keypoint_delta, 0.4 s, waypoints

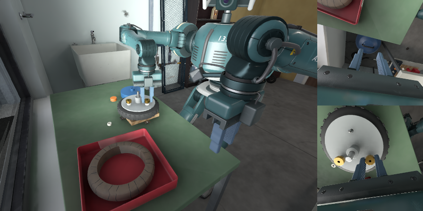R -39 323 587, 0 100 0, 97 0 23, 24. L 146 239 251, 1 100 0, 82 -1 57, 36. Base. Camera 412, 2 52 86, 100 -3 0

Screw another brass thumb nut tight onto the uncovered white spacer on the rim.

R500500500523500506477500495 B500500500
